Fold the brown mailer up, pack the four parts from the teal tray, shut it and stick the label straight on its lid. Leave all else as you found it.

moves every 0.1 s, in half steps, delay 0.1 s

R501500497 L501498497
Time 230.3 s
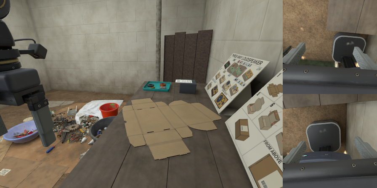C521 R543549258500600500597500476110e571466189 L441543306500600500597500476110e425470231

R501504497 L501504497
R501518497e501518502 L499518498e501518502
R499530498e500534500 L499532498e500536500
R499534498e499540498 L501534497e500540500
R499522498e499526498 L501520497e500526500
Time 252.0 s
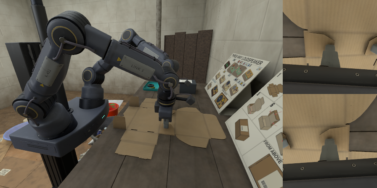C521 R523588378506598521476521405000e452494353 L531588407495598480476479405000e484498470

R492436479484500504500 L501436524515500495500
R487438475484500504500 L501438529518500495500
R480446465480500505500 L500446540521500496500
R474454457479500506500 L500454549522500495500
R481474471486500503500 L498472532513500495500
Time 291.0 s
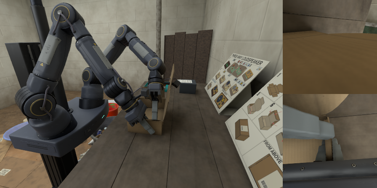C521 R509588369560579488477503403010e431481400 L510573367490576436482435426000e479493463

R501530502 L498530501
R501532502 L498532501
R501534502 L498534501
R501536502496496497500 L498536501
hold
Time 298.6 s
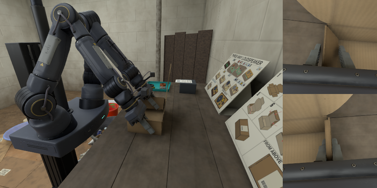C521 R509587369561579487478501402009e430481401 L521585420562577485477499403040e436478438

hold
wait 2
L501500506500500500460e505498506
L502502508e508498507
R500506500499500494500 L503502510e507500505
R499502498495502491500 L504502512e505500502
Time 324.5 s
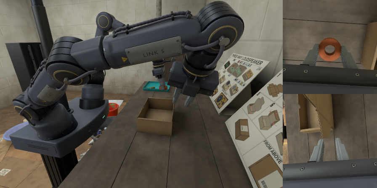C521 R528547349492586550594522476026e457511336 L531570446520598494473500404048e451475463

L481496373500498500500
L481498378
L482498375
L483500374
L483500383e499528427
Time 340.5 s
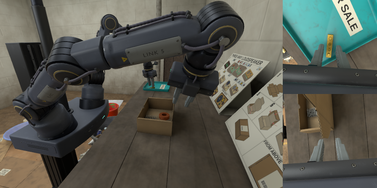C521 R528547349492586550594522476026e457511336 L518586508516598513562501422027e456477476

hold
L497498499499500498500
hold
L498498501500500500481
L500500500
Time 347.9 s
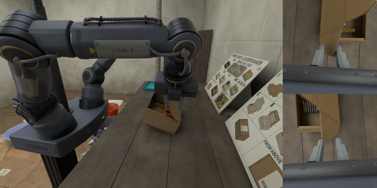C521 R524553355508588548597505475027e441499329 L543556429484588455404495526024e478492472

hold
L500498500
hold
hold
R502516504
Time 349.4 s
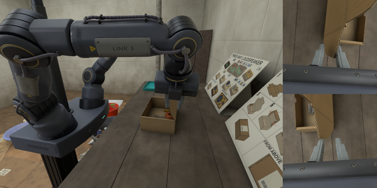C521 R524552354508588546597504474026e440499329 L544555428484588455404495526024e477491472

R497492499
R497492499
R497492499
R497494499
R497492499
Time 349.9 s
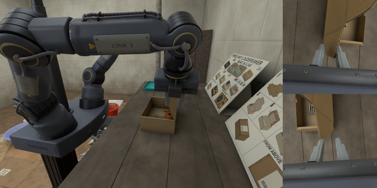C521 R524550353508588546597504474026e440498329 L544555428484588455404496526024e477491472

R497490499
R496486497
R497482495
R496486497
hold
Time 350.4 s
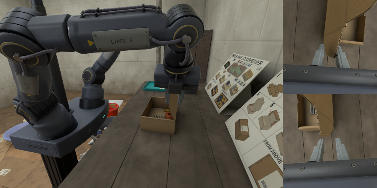C521 R523547352508588546597504474026e440498330 L544555428484588455404496526024e477491472

hold
hold
R488498506495502478500
R474498511488504454500
R469498514486506451500
R484508513491504473500
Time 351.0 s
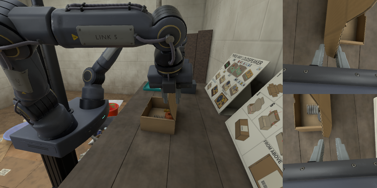C521 R520547354527587541595483473026e423488329 L543555428484588455404495526024e477491472

R502520513497500490500
R512530514
R512532514500500500500 L499500503500500496500
R508524512 L497500508495502480500
R505516509 L497500513490504467500
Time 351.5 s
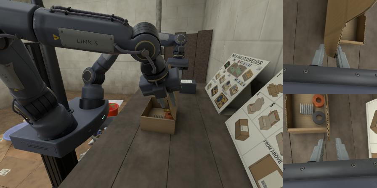C521 R521553357534586539593475473026e424489329 L544555428485588455403496526024e477491473

R502512508 L497500517490504462500
R504510507 L499500516492502466500
R502506504 L500500509495502480500
hold
hold
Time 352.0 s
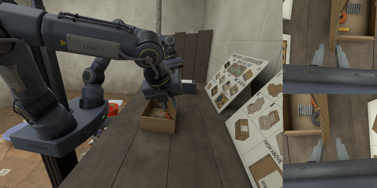C521 R523556359534586539593475473026e426490329 L544556431507586449407525528024e467483481

hold
hold
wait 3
R496498502500500500474 L496498502499500498476
R495496503499500498500 L495498503
hold
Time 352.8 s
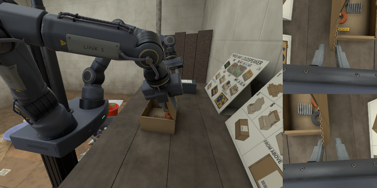C521 R522556359534586539593475473026e425490329 L544556432508585449407525528024e466483481

R496498502 L496500502
L498500501
R498500501503504501500 L496498502498494501500
R491502505508530503500 L487500502495470507500
R482504509516556505500 L479504502490444512500e458476501
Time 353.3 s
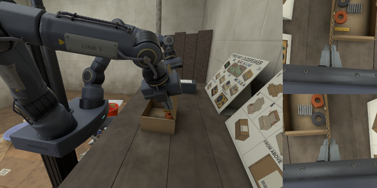C521 R522556359536585538592475469002e425489329 L543556432509585448406525524002e466483481

R477504516519570506500 L472504498489430514500e450472498
R479502520517574507500 L472502494490426516500e449472497
R482502522516574510500 L475500490491426518500e452476489
R486500525513572509500 L475500486492426515500
R488500529512570505500 L476500483494430510500
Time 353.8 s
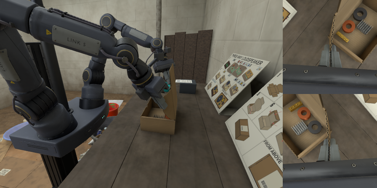C521 R518557363551583523555488417002e416480337 L537557431530583453409511461002e453476482

R488502529510566502500 L475500481492434506500
R492502529508562498500 L478502480494436505500
R495502530508562498500 L479502477494436505500
R496504531508564498500 L480504474492436502500
R498506532507564492500 L480506474490436498500e441498388
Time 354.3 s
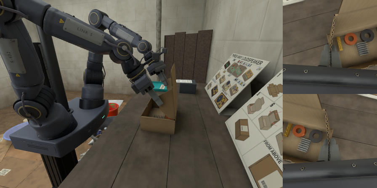C521 R516557371558581493491497400002e415474354 L531557425552581475453503412002e438471467

R497510529504558487500 L482508478488444490500
R490516521500534478500 L481514489488466481500
R483522511492510471500 L482520500488488472500
R480526505488502468500 L480524505490498467500
R482528505489502470500 L482524505490500467500
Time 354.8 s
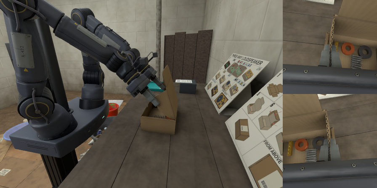C521 R513561375572565475466502406002e416472369 L527561423574565481478497403002e425472449

R484526504489502470500 L486524503491500469500
R485530501486498467500 L487528505491502464500
R486534498484494463500 L488530508494506461500
R489528501487494471500 L490524507497506468500
L496510504499502485500
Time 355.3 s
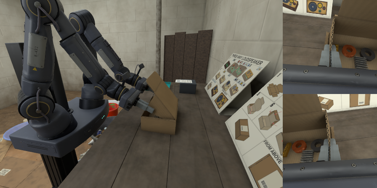C521 R509568376589536473470502405002e429476378 L523569424590537474473498404002e432480433

R499504503500500500500
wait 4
L500496500
hold
hold
R499502503501500502540 L498498501500500500500
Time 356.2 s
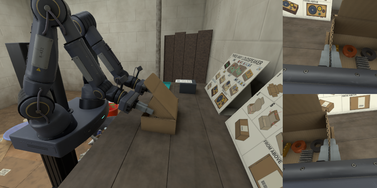C521 R509568376590535472470502405002e429476378 L524569424590536474473498404002e432480433

R498502501501500502540
R498502501501500502540
R500498500500500500540
R496494502500500500540
R471486510498500501540
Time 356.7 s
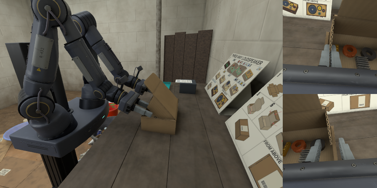C521 R509569376589536472470502405042e430476378 L524569424590536474473498404002e432480433

R445474515496498502540
R437462500491494513540
R444458481488490529529
R461462471486486534500e379482420
R477468469488484533500e405496432
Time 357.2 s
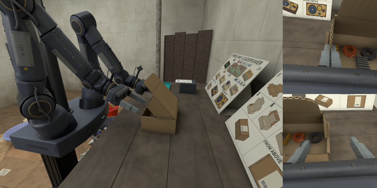C521 R497561375585546474475491403093e412471369 L524569424590536474473498404002e432480433

R486470469487486531500e427506436
R486470467487486531500e440512439
R487472471487484531500
R497472481487476531500
R509474491488468529500
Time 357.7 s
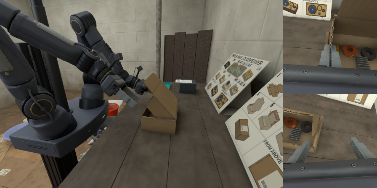C521 R494553366571567481497475403093e391473350 L524569424590536474473498404002e432480433

R513474495489466528500
R514474497490464530500
R518472500489462530500
R521470501489458530500
R519470502489456532500
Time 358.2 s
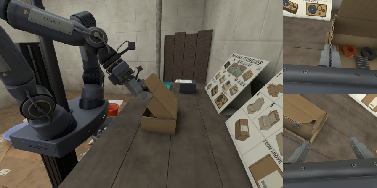C521 R499545365555583495536470412093e394472352 L523569424590536474473498404002e432480433

R523464502488450538500e566496525
R530456507487440545500
R539458528486440543500
R544464556486446534500
R549472583487456527500
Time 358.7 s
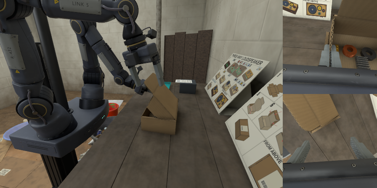C521 R508536370522597503581483444093e417473362 L523569424590536474473498404002e432480433

R551480602488464520500
R551486609490468516500
R546494600491472513500
R532518564496480513500
R514542531500490513500
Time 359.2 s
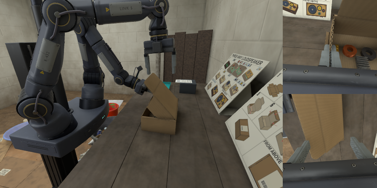C521 R520534395505600498595494470093e441482377 L523569424590536474473498404002e432480433

R496548511503498514500
R486540507505500515500
R482542505508500521500
R484548504508500525500
R487556502507500528500 L500496500
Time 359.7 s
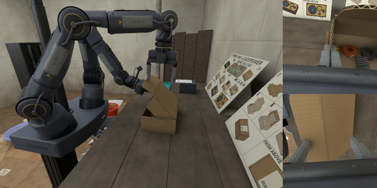C521 R518545397490599503595511472093e446486378 L523569424590536474473498404002e432480433

R494556501507500528500
R499552498508502529500
R503546496508502529500
R504530498505502520500
hold
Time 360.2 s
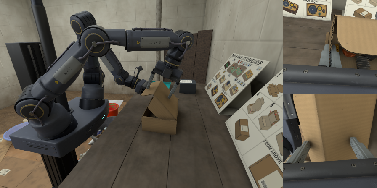C521 R517557397461591511587541474093e462502378 L524569424590536475473498404002e432480433

hold
hold
R501512497495500487468
R505518497493500477500
R507518496492500475500
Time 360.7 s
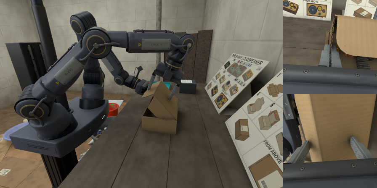C521 R517558397465593510589536473093e461501378 L524569424590536475473498404002e432480432

R511512495495500480500
hold
hold
hold
hold
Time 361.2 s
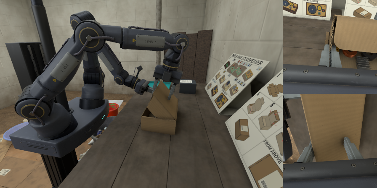C521 R520560396476597507593525472062e457496377 L523569424589536474473498404002e432479433

L498498501499500498520
L498496501
hold
L494496501
R496500502500500500500 L470492511502500499500
L449484523506504499500
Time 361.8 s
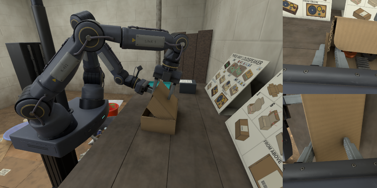C521 R519560396476597507593525472062e457495377 L523568424590536474473498404022e430479434

L463484541522512500500
R496500500499500498500 L495490556537518502500
R494508501497500490500e479480508 L518496567547522501500
R488516504492502479500e459462507 L524500566549522500500
R486524503489502470500e446452505 L515500544532514502500
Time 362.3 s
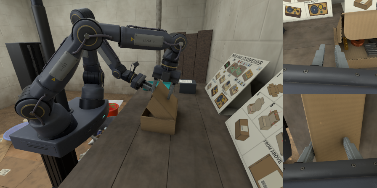C521 R519561396479598506594522472062e455493378 L519565436586543473461521410022e428473448

R484526504490500467500 L504498516512504501500
R486528503489500465500
R487528502489500465500
R489528501489500465500
R491526500492498471500
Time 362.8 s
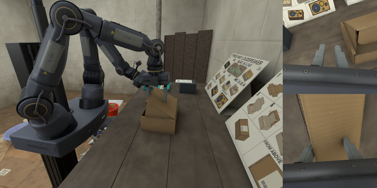C521 R516567397510599497595489471062e439481379 L521566442584547474456533416022e429472452

R494516501495498485500
R496506500497500495500
hold
hold
hold
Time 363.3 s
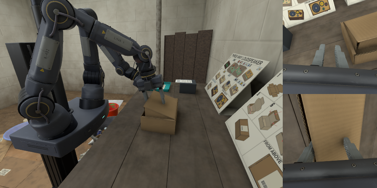C521 R515571398525596492592474472062e434478381 L521566441584547474456533416022e429472452

hold
L497500499
L496500497
hold
hold
hold
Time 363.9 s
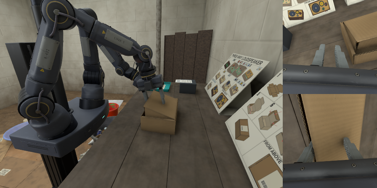C521 R515571398525597492592474472062e434478381 L521566441584547474456533416022e429472451

R484498504504500512530 L523498537520510495528
R471498510506500521500 L548498577538520490500e557500536
R476504510506500521500 L562498596546526488500e567502544
R488510506505500513500 L559498594545526486500e562508538
R493514504504500512500 L559498594545526486500e560512530
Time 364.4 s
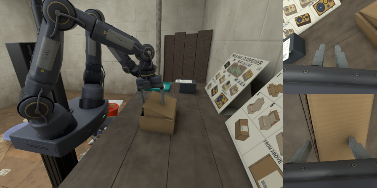C521 R511571399514599496595485471091e435479379 L530566456584548474448555435026e438472457

R494518501504500512500 L559496594546524488500e562516520
R496520500504500512500 L560496593546524488500e566522511
R496518500503500510500 L559498589545526486500e568528506
R498514501 L559498594545526486500e573536508
R498512501 L558498592546524488500e573538508
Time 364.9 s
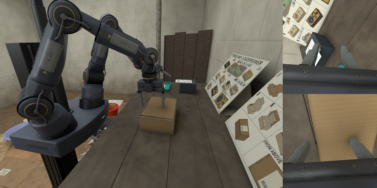C521 R510575399506600498595494471092e439482379 L548565484583549474446582481050e459479464

L559496591546524488500e573542512
L557498586543524487500e569544517
L532498555527514491500
L510498520
hold
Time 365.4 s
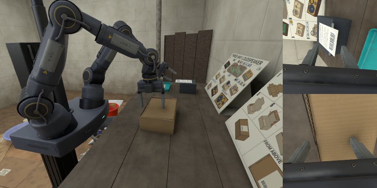C521 R510575399507600497595493471092e439481379 L559565501583550475452587514050e472487467

hold
hold
L497498499500500500500
R501488488503498505460 L509504495
R503456471504500512460 L530516489
R507438443504502512460 L540522486
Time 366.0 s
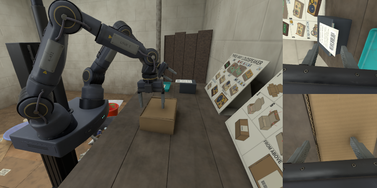C521 R510575399506600498596494471092e440482379 L560566501583550476452587514050e473488467

R509446412 L537520488
R509464394 L522512491
R509472390500500500460
R508478413500500500463 L499498498
R503488458
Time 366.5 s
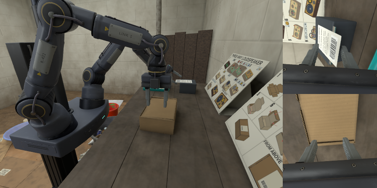C521 R514562374500600500595500470052e438481366 L568571498583550476452587514050e479493465

R498496492
hold
hold
hold
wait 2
Le491490522
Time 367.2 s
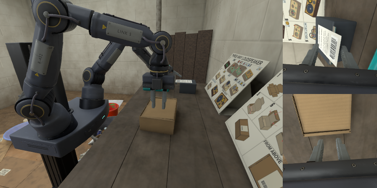C521 R514561371500600500595500470028e438481365 L568570498583550476452587514050e478493465

Le483480542
L498498501e480480548
L497498499500500500460e482484545
L497498499500500500460e489490530
L497498499500500500460e497498513
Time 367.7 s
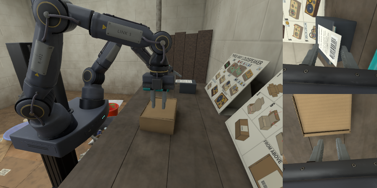C521 R514561371500600500595500470028e438481365 L568570498583550476452587514050e474489475

L499500498500500500460e501502502
L499498498500500500470
hold
L497498499
L496500500
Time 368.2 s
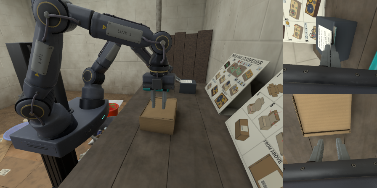C521 R514561371500600500595500470028e438481365 L568570498583550476452587514000e474488476

L496498500
L496482500
L496460500
L495430498
L492402493
L478400475
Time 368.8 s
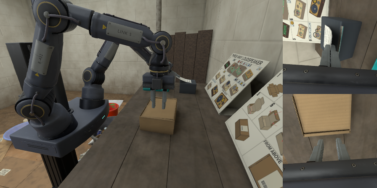C521 R514561371500600500595500470028e438481366 L568560498583550476452587514000e465482478

L461412455e412454500
L446430433
L434444419
L441458427
L454470445500502500500e433490545
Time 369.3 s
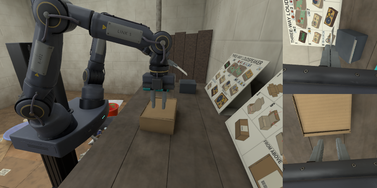C521 R514561371500600500595500470028e438481365 L555541483583550476452587513000e438471483

L467476456
L469478462
L469480460
L466478459e466492477
L463476454
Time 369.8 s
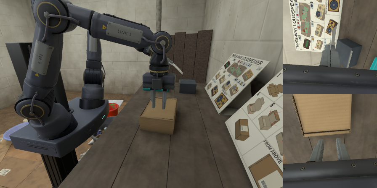C521 R514561371500600500595500470028e439481366 L548536473583550476452587514000e429471490

L463472454
L461474455
L455474442
L444476421
L441486406e438512413
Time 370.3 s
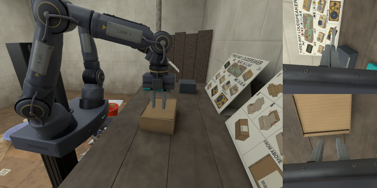C521 R514561371500600500595500470028e439481366 L538530460583550475452587514000e417469472

L446502402500502500500
L455522397
L464538397
L466550394e498504479
L466556394e519496502
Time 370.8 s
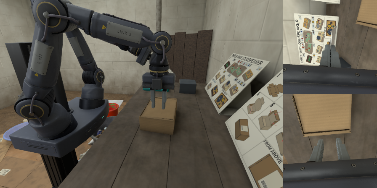C521 R514561371500600500595500470028e439481366 L525534432583550475452587514000e405472453

L468556393500502500500e542490512
L470556396e551494499
L468554393e538506460
L467554391e515522423
L475538423e500522433
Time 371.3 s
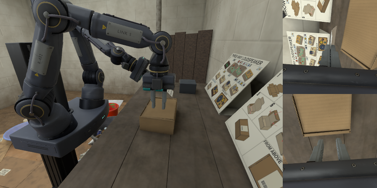C521 R514561371500600500595500470028e439481366 L518549404583550475452587514000e414473446

L487520466
L496502496
hold
hold
hold
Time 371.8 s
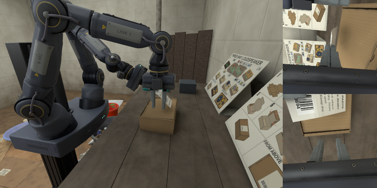C521 R514561371500600500595500470028e439481366 L516553396583550474452587515000e413475442

hold
hold
L499498503
hold
L499498503
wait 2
